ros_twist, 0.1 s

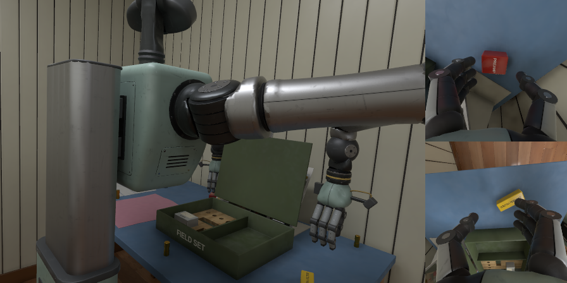R 407 -352 962, 1 1 -100, -100 1 -1, 66, tips 0 -43 145, 23 41 147, 0 41 147, -23 41 147. L 688 354 875, 0 -1 -100, 83 56 0, 74, tips 0 47 145, 23 -45 147, 0 -45 147, -23 -45 147. Base. Camera -320 -614 1266, 70 70 -11, 71 -70 7

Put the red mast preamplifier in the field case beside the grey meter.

right_twist: {linear: {x: 0.000, y: 0.000, z: 0.000}, angular: {x: 0.00, y: 0.00, z: 0.00}}
right_gripper: {position: 0.066}
right_thumb: {thumb_x: 0.000, thumb_y: 0.000, thumb_z: 0.000}
right_index: {index_x: 0.000, index_y: 0.000, index_z: 0.000}
right_middle: {middle_x: 0.000, middle_y: 0.000, middle_z: 0.000}
right_ring: {ring_x: 0.000, ring_y: 0.000, ring_z: 0.000}
left_twist: {linear: {x: -0.008, y: -0.012, z: -0.068}, angular: {x: 0.00, y: 0.00, z: 0.00}}
left_gripper: {position: 0.075}
left_thumb: {thumb_x: 0.000, thumb_y: 0.000, thumb_z: 0.000}
left_index: {index_x: 0.000, index_y: 0.000, index_z: 0.000}
left_middle: {middle_x: 0.000, middle_y: 0.000, middle_z: 0.000}
left_ring: {ring_x: 0.000, ring_y: 0.000, ring_z: 0.000}
cmd_vel: {linear: {x: 0.000, y: 0.000}, angular: {z: 0.00}}
